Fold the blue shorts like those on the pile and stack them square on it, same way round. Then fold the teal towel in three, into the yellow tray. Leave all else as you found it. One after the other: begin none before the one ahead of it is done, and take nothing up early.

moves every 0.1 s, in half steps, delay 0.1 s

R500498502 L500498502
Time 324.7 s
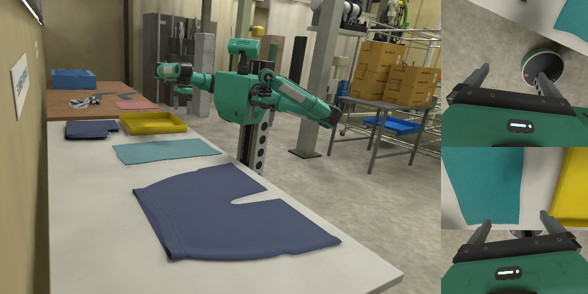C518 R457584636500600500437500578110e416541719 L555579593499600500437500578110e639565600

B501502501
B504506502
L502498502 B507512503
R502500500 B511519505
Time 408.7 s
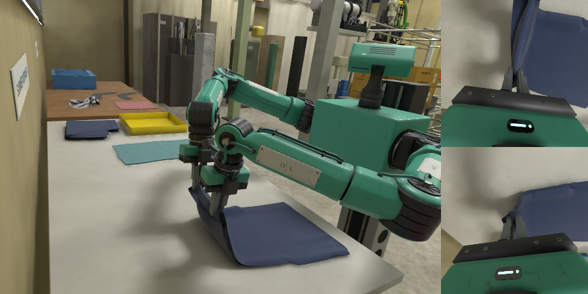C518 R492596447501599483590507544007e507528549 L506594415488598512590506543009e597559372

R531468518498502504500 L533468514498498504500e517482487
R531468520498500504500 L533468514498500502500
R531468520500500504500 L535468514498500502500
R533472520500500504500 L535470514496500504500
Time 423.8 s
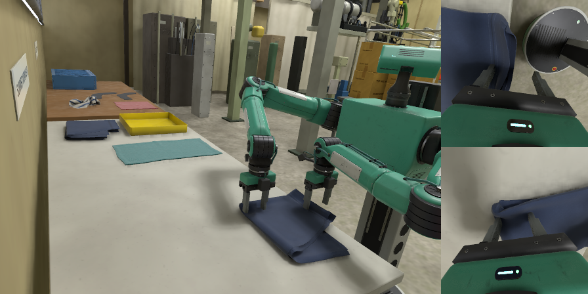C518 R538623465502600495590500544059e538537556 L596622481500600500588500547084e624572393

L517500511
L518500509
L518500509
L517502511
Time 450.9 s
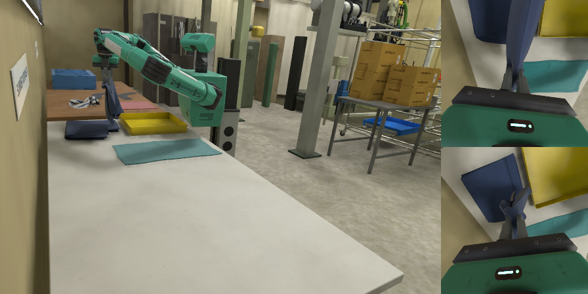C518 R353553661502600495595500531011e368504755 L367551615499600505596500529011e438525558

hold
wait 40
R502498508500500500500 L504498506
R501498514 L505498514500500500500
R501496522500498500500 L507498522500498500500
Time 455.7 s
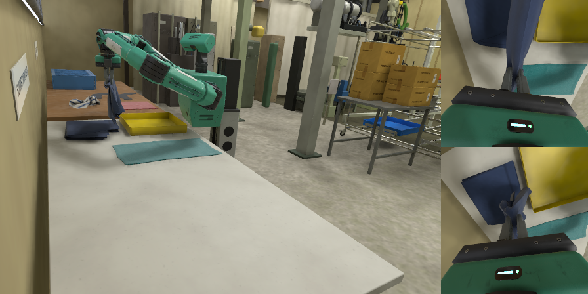C518 R353553669503600495594499533011e368505763 L368552623499600505595499532011e435524561

R499500552502496498500 L511498553500496498500
R501500552502496498500 L511498553500496498500e481488523
R502500550502494498500 L512500551502494498500e483488521
R502500546502494498500 L512500547502494498500
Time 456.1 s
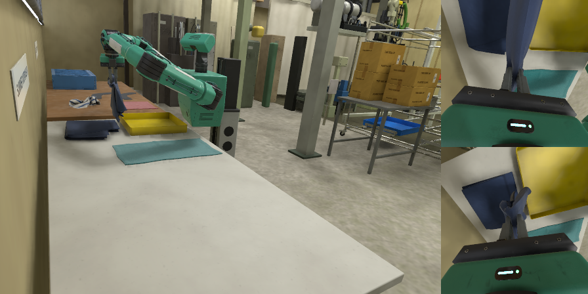C518 R353553680504600496593498537011e368508773 L370552635501600506594497535011e431521566

R502500540502496498500 L512502541500494498500
R502502534502496498500e505506524 L510502535500496498500
R503504528502494498500 L511502529500496498500
R505504520502494498500 L511502519502494498500
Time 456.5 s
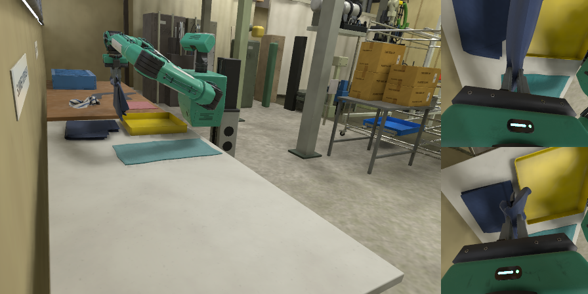C518 R353554687506600497591496541011e369509779 L372553642502600506592496538011e428520569

R505506512502496496500 L509504512502494498500
R508514506502498494500 L510510506502496496500
R508524504504500494500 L508518502502498494500
R506536502504500494500 L508532502502500494500
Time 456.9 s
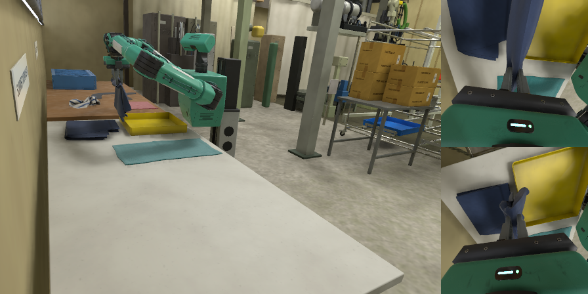C518 R354558689509600498590492542011e369511781 L373556645504600508591493541011e427522569

R506544502504500494500 L508542502502500494500e494520494
R506548502502500494500 L508548500502500492500
R506546502502500494500 L508548500502500492500
R502542500502500494500e488516491 L504546500502500494500
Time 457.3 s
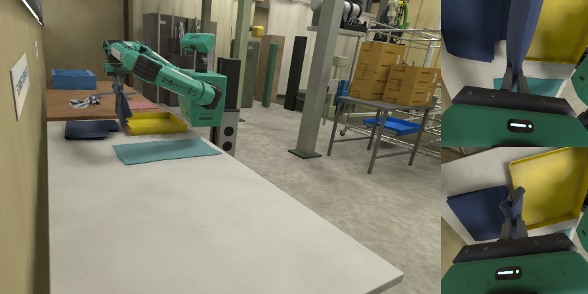C518 R355568690514599500590487542011e366516780 L374566645509599510591488541011e426526568

R498538498502500494500 L500540496502500496500
R494534496502500496500 L496536494502500496500
R488532493502500496500 L488534491502500494500
R480530491504500496500 L483534489502500494500
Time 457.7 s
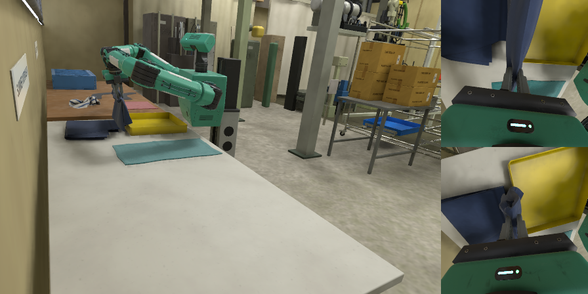C518 R353576689517598502589484542011e364519778 L372574644513599511590484540011e424532567

R477530489 L479532487502500496500
R479526489502500498500 L479526487502500496500
R481520489502500496500 L481520487e492510506
R482514491 L485516489500500498500
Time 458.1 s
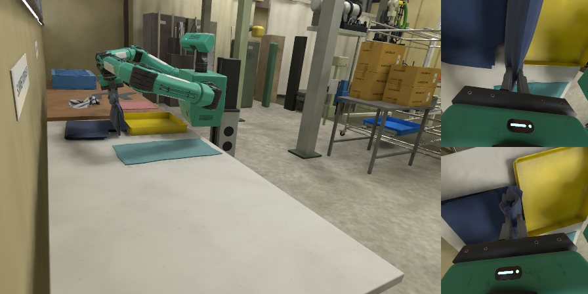C518 R348582686520598504589480542011e361522774 L367580642516598513590481540011e423536568

R486512493 L486512491
R490506496500500500500 L490508494500500498500
R492504498 L494506496
L498502498
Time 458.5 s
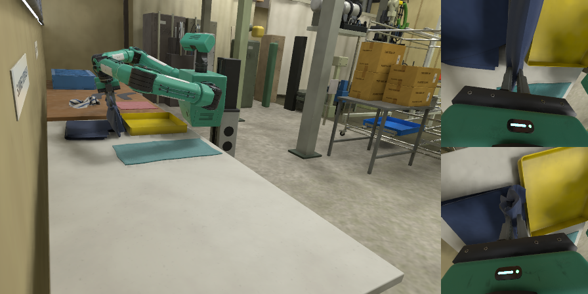C518 R345584685521598504589480542011e360524772 L365583640517598513589479540011e422537568

R500498500
hold
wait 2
R498500500 L498500498
R496502498 L496502496
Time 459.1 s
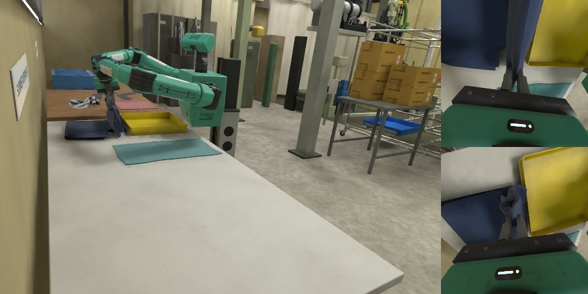C518 R345585685521598504589480542011e360524772 L364583640516598513589480540011e421537568

R492506496502500498500 L492506494500500498500
R486508493 L488508491
R480512491 L483512489
R479514489500500498500e493508476 L479516487500500498500
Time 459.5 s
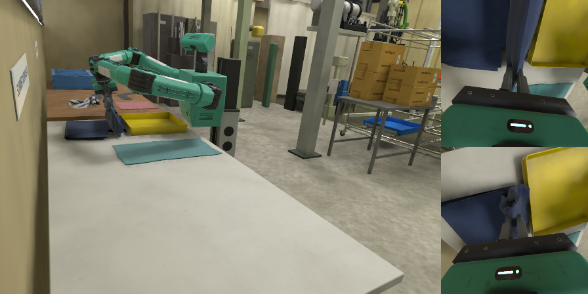C518 R342587683522598504588479542011e359526769 L361585639517598513589479540011e420539569

R475518487 L475520487
R471520487502500498500 L473522485502500498500
R469522486 L471522485502500498500
R469522484 L471522485
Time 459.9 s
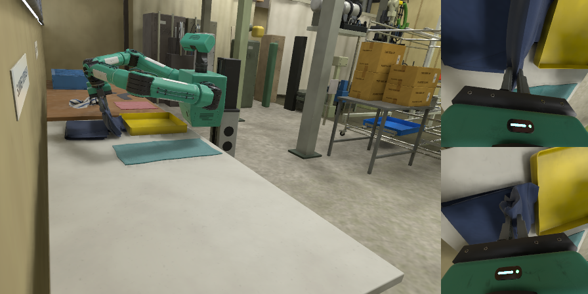C518 R335592680523597505588477541011e357528763 L355590635519597515589477540011e418543571

R469522484 L471524483e485508515
R469522484500500500500 L469524482e485510515
R469524484 L469524484
R467526484500500502500 L469526482
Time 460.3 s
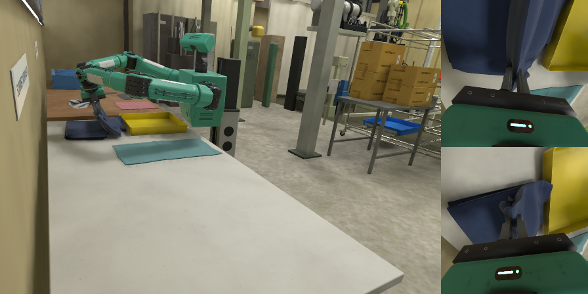C518 R328597676524597505588476541011e355532757 L347596632519597515589477540011e415545573

R467526484 L469526482498500502500
R467524484500500504500 L469524482
R469522484 L471524485498500504500
R471522487498500504500 L471524485
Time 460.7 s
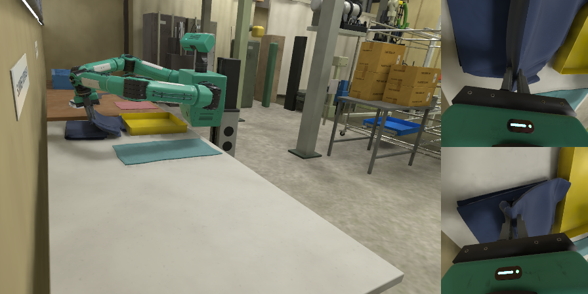C518 R321603673522597505588478541011e354536751 L340602628518597514589478540011e413549576

R471522487498500506500 L471522485498500506500
R471520487498500508500 L471518485496500508500
R471516487496500510500 L471516485496500510500e491504514
R471514485493500512500 L473516485495500512500e491500512
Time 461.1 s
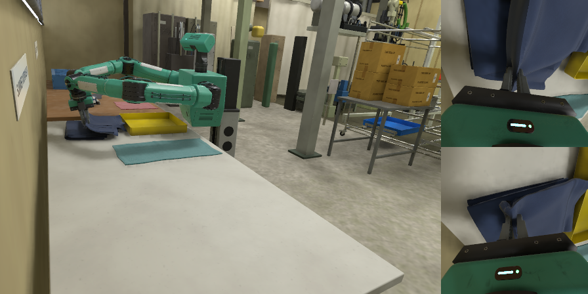C518 R314608669518598502589483542011e353540747 L333606625513598512590483540011e411551579

R473516487493500512500 L475514485493500512500
R477514489495500512500 L477514487493500512500
R480512493495500512500 L482514491496500510500
R486510493496500510500 L488512493496500510500
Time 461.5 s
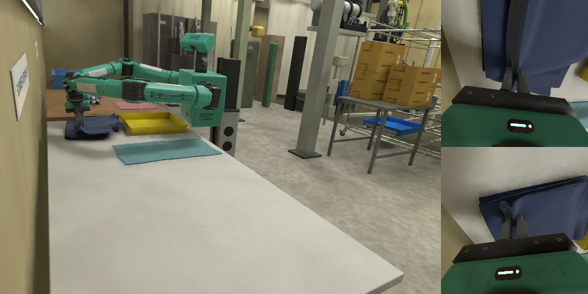C518 R309611667510600498590492543011e353542746 L328610622505600508591492541011e410551579

R492510498496500510500 L494510496496500510500
R496510498496500510500e500498502 L496508496496500510500
R498508500498500508500 L498506498496500508500
R498504500498500506500 L498506498498500506500
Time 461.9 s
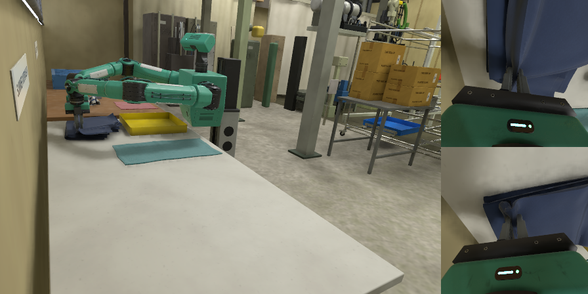C518 R308613666504600496590498543011e353541747 L327612622499600505591498541011e411551578

R498504500
hold
hold
hold
R498504500500500502510 L496504496498498502510
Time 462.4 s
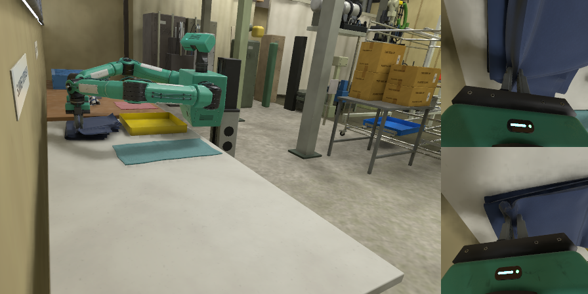C518 R307613666503600495590500543011e353541747 L327612622498600505591499541011e411551578

R494504498500500502512 L494504496498498502512
R494504498 L494504496
R498500496502500500506 L496500498500500500506
R498500498 L496502498
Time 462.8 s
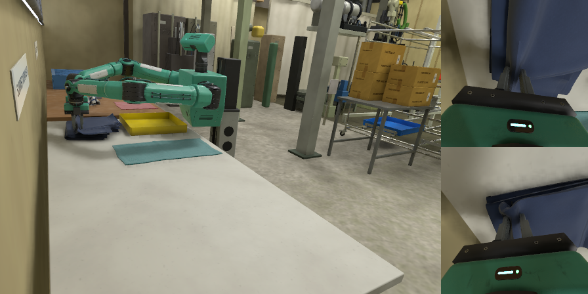C518 R306614666503600495590500543029e353541746 L325612621498600505591500541029e411552579

R496500498500500500506 L496502498500500500506
R496500498 L496500498
R496500498500500502506 L496500498500502502506
R496500498 L496500498
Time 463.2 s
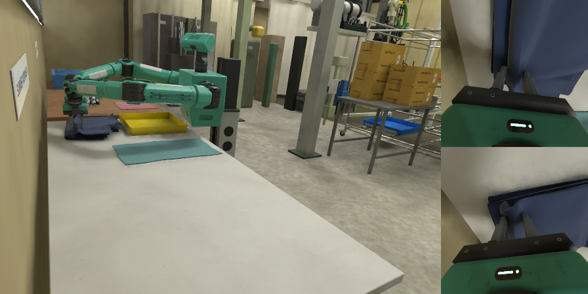C518 R305614665502600495590500543041e353542745 L324613620498600505591500541042e410552579

R496500498500500500506 L496500498500500500506
R496500498 L496500498
R496500496500500500507 L496500498500500500506
R496500496 L496500498
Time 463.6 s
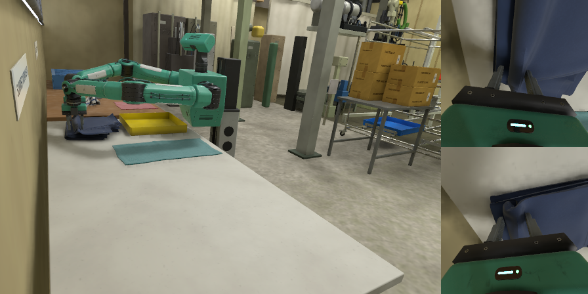C518 R303614664503600495590500543054e353542744 L323613620498600505591499541054e409553580

R496500498500500502506 L496500498500500502506
R496500498 L496500496
R496500498 L496500496
hold
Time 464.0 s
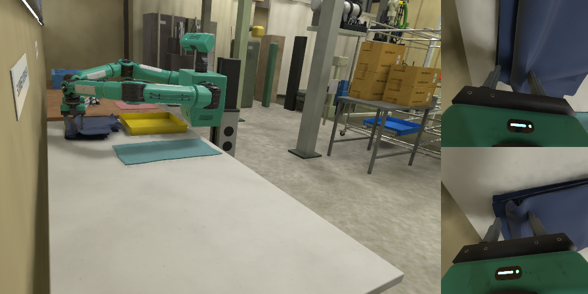C518 R302614664502600495590500543060e353543742 L322613619498600505591500541060e409553581

hold
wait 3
R502494500 L502496500
R502488502500500500503 L502490500498500500503
R504480502 L504480500
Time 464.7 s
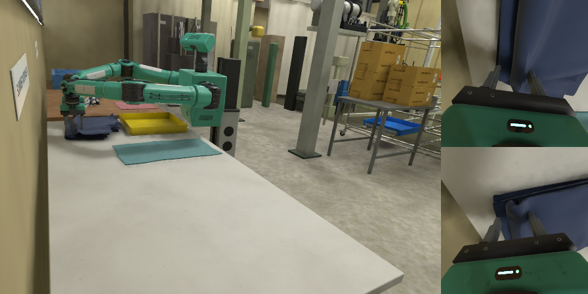C518 R302613664502600496590500543064e353543742 L322612619498600505591500541063e409552581

R506474502 L506472502
R506468502 L506468504
R506464502 L506466504
R506466502 L506466502
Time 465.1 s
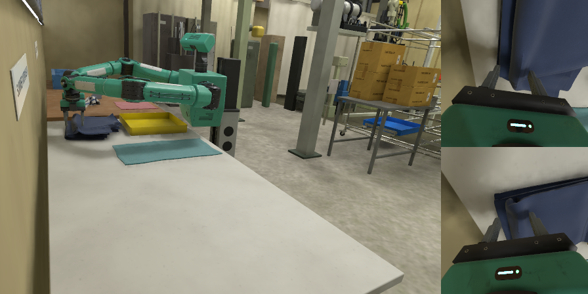C518 R303607664502600495590500543063e353539744 L322606620498600504591500541063e409550581

R508468502 L506468502e502482504
R508466502 L506468502
R506466502 L506466502
R506468502 L506468502
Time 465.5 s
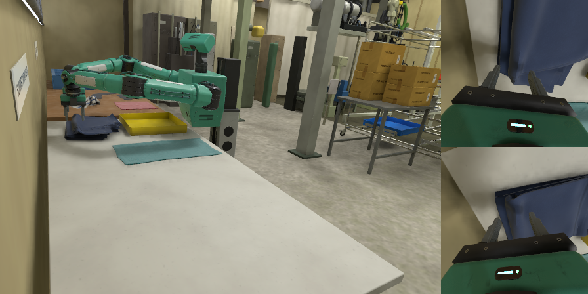C518 R304600665502600495590500543063e354536745 L323599620498600505591500541063e410545581

R506472502 L504470500
R504476502 L504476500
R502484502 L504484502
R502492500
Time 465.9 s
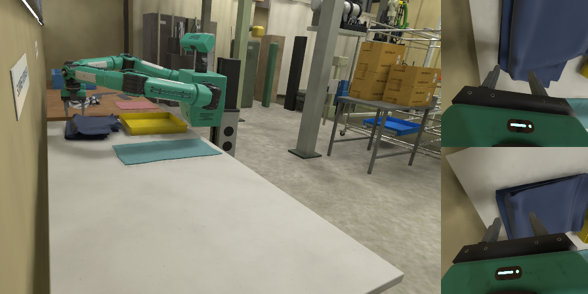C518 R304596665502600495590500543063e355534745 L324594620498600505591500541063e410543581

hold
L502498500
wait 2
R506500502 L504498502
R508502502 L506500504
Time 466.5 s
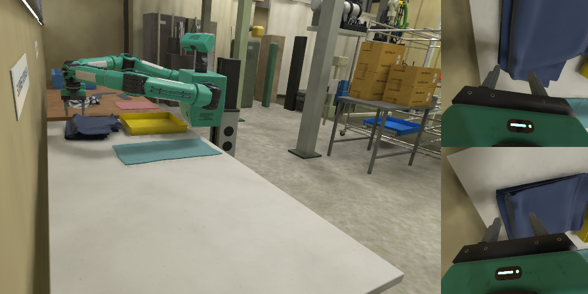C518 R304596665502600495590500543063e355534745 L324594620498600505591500541063e410543581

R510502502 L510502506
R512504503 L514506509
R516508505 L515508511500498500500
R518512505500500500497 L515510513
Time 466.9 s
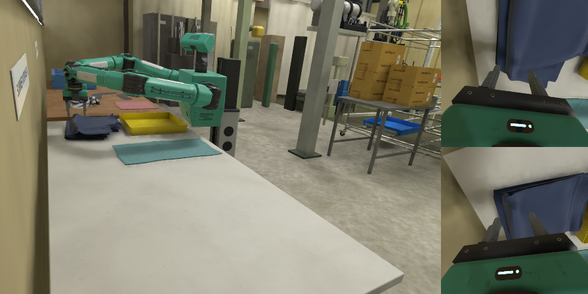C518 R307597665502600495590500543063e354534747 L326596622498600504591500541063e411544579

R518514505502500500500 L515514515
R516516505 L515516515498500500497
R514518503 L513518511
R510520502e498504496 L510518506e498504504
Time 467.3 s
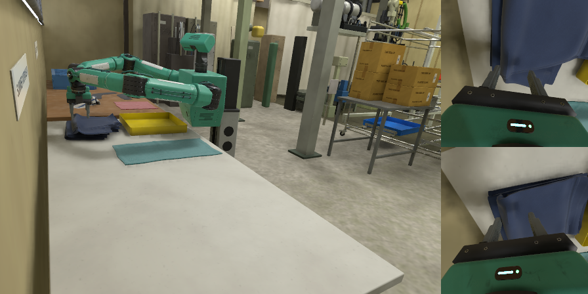C518 R309601666502600496590500543060e354535749 L328599625498600503591500542060e412545578

R508520502e498506494 L508518504500498500500
R506520502500500502500 L506518502
R504522502 L504524502
R504522502 L504524502
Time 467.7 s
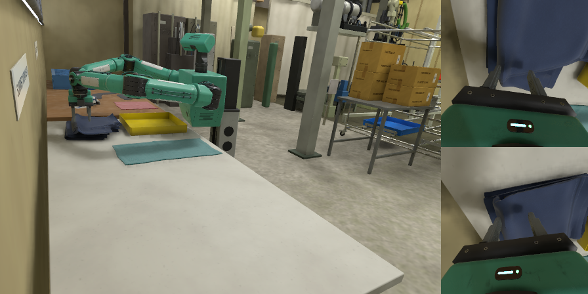C518 R310606666501600496590500543060e354536749 L329604625498600503590500543060e412547578

R506522502 L506524502
R508522504 L508522502
R508520504 L510522504
R508518504 L510518504
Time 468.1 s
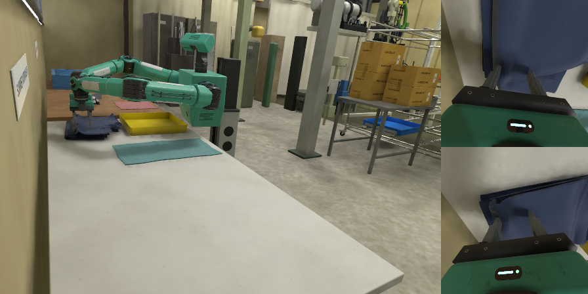C518 R311611667501600496590500543061e353538750 L330610626498600503590500543060e412549577

R508514502 L508516504
R508512502 L508514502
R506508502 L506510502
R504506502 L504506502
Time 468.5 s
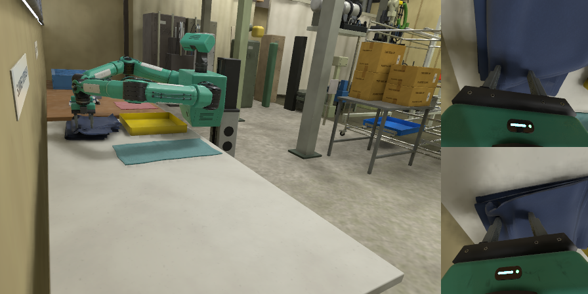C518 R312614667501600496590501543061e353539751 L331613626498600503590500543060e412551576

hold
hold
hold
R502500500502500498503 L502502500500500498504
R500500500502500498507 L500502498500500498508
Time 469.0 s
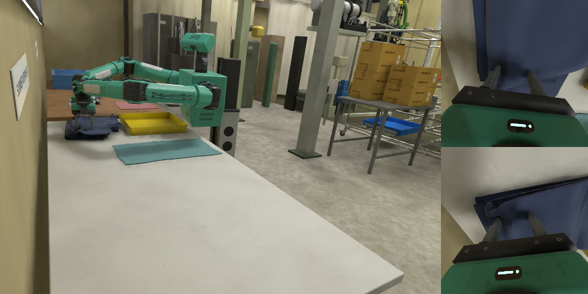C518 R312614667501600496590501543061e353539751 L331613627498600503590501543061e412551577

R498500500 L498502498
R496500498500500500504 L496500498500500500504
R496500498
R498500498500500500504 L498502498500500500504
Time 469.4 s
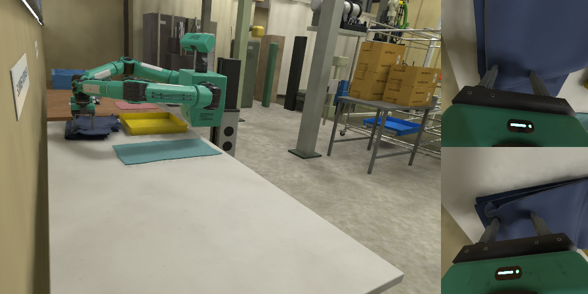C518 R312614667501600497590500543071e353540750 L331613626498600503590500543072e412551577

R498498498 L496502498
R498498498
R498500500 L498500498
hold
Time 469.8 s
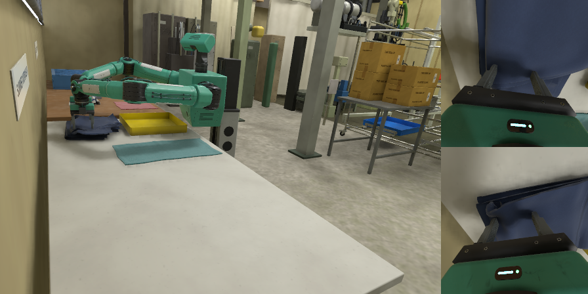C518 R311614667502600497590500543075e353540749 L330613626498600503591500542075e411551578

hold
hold
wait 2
R500500500500500500504 L500502498500500500505
R498500498500500500508 L498502498500500500509
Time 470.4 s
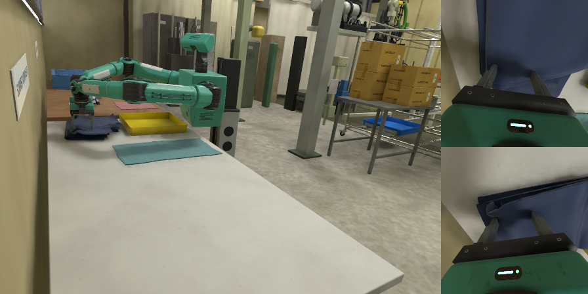C518 R311614667502600497590500543079e353540749 L330613626498600503591500542080e411551578

R498500498 L496500496
R498500498 L496502496
hold
L500500498
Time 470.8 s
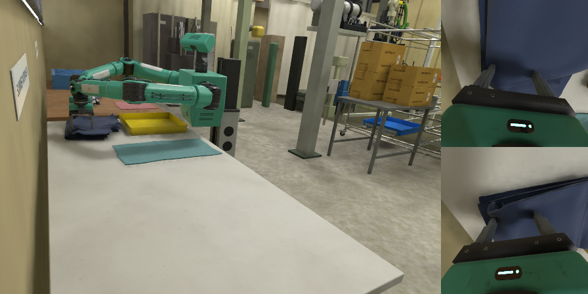C518 R310614666502600497590500543083e353540749 L329613626498600503591500542084e411552578

R500494500 L500494498
R500486500 L500486500
R502472500 L502474500
R504460500 L504460500e498478506
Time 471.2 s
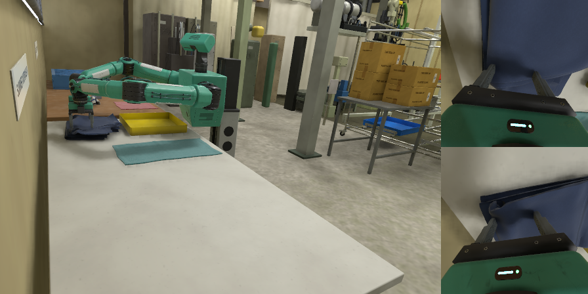C518 R310612666502600497590500543083e353539749 L329610625499600503591500542084e411550578

R508452502 L506452502
R512450505 L510450504
R520450509 L520452507
R527452511 L530452509
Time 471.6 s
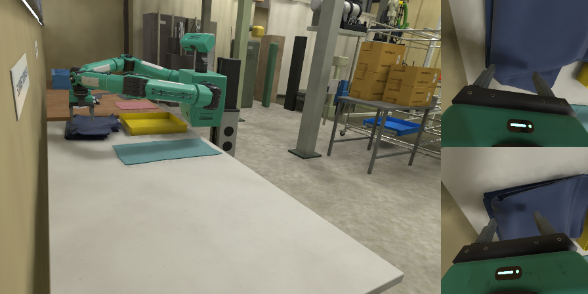C518 R312601667502600497590500543083e354534751 L331600626498600503591500542084e412545577

R537456514 L537454512
R541460514e509472520 L539458516e512476491
R541466516 L539464516e512478491
R539470516 L541470516e513486489
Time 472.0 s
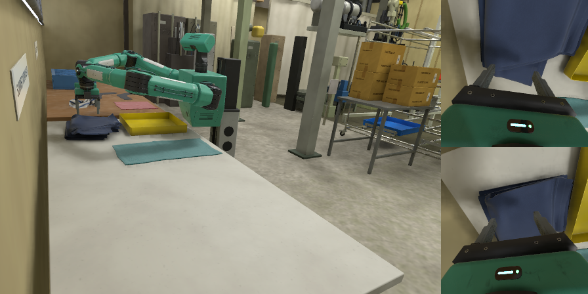C518 R320593670501600497590500543083e357527757 L339592629498600503591500542084e416539574

R541474518 L541474518e513488489
R545476518 L543478518e510488491
R543480518 L543482518e510490491
R539486516 L539484516
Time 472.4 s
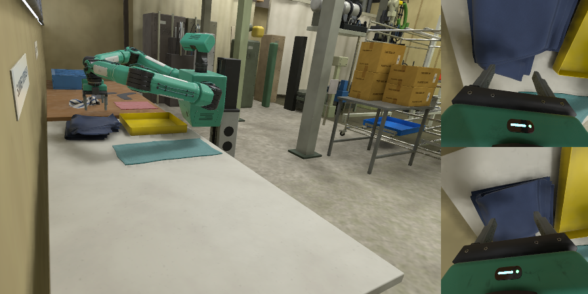C518 R329588674501600497590500543083e359523763 L348587633498600503591500542084e419536571

R529490513 L529490511
R520494509 L520494509
R512498505 L512496505
L506498502
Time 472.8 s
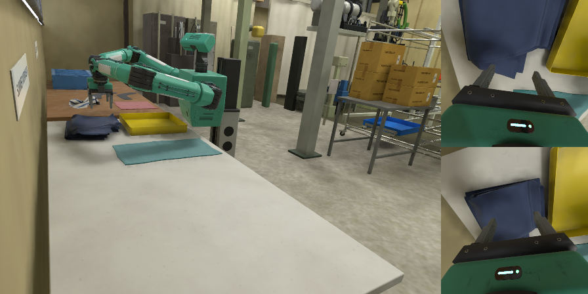C518 R333587676502600497590500543083e359522766 L352586635498600503591500542084e421535570

R502498500
hold
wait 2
R502500502500500500497 L500500502500500500497
R500502504500500500492 L500502506500500500492
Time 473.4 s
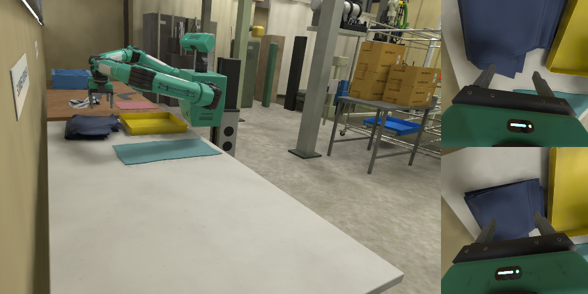C518 R333587676502600497590500543082e359522766 L352586635498600503591500542082e421535570

R500506508498500500500 L500506510502500500500
R500508510498500500491 L499508514502498502492
R499512512498500500500 L497512516502498502500
R499516514496498498489 L497514520504500502490
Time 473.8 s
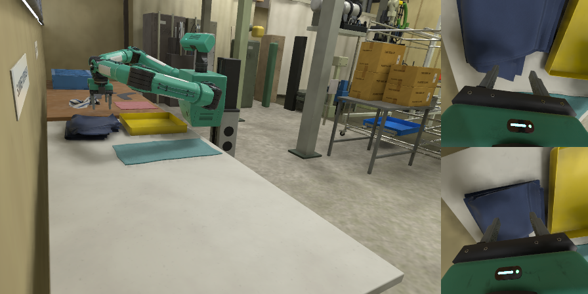C518 R333589678502600495590500543066e359524769 L351588638498600504590500543068e419537571

R497518516496498498500 L499518522504500502500
R497520518496500498488 L499520524504500502490
R501522516496500498500 L501522524504500502500
R505524516496500498489 L503524524504498502489e492510508
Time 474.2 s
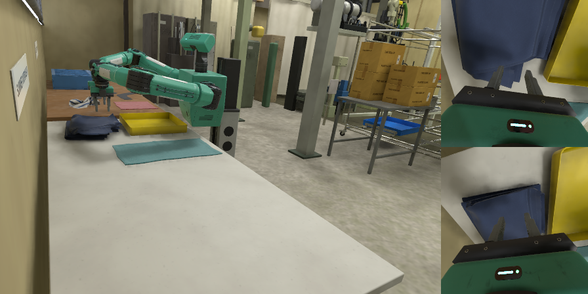C518 R332594681504600492590500543043e359527773 L350593643496600507590500543048e417540572

R505524514494498498500 L505524522504498502500
R505524512494498498488 L505522522504500502490
R507526512496500498500 L507524520504500502500
R509528510496500498497 L507526520504500502492
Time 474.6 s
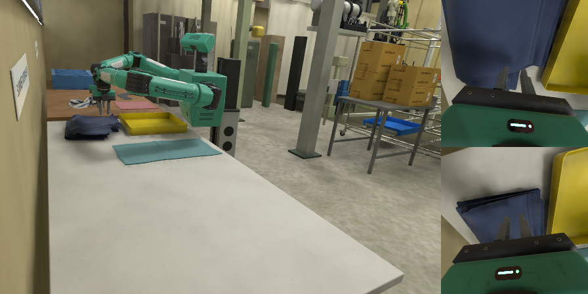C518 R333600684506599489590500544020e359531778 L351598648495599510590500544027e416542573

R509528510e500512510 L509528518504500502500
R509528510 L509526518504500502497
R513530511 L513528517
R515532511500500500496 L515532517
